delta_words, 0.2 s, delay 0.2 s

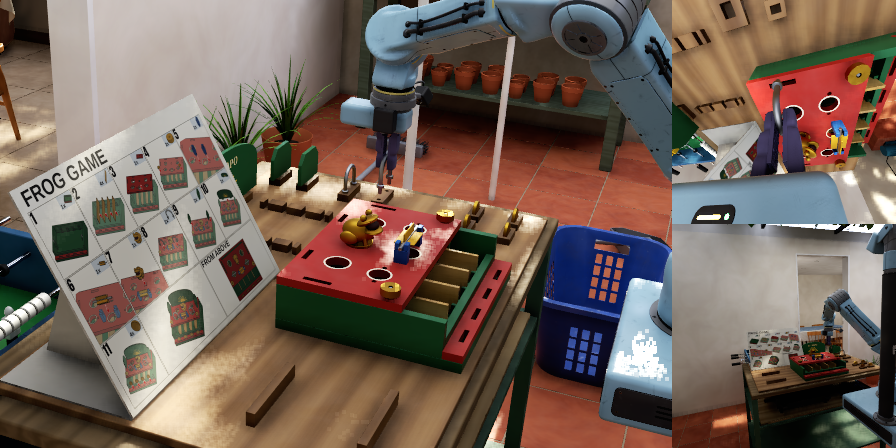R 110 554 1445, 0 100 0, 93 1 -38, 6. Camera 730, 2 42 91, 100 -5 0

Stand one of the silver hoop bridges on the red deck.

R left 7 up 23 near 104 tipaway 0 close 6
